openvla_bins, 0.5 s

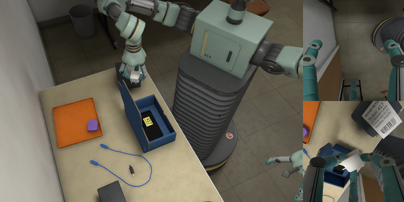R -69 -111 1058, -2 58 81, 93 -29 23, 39, tips 0 -28 146, 22 14 146, -24 14 146. L 484 258 867, -1 58 81, -81 -49 34, 142, tips 0 82 147, 71 -41 147, -71 -41 147. Base. Camera 978, 1 -58 -81

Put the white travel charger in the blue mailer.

152 205 125 128 145 153 43 128 128 128 128 128 128 128 128 128 128 129 128 128 128 128 255 128 128 128 128 128 128 128 128 128 128 128 128
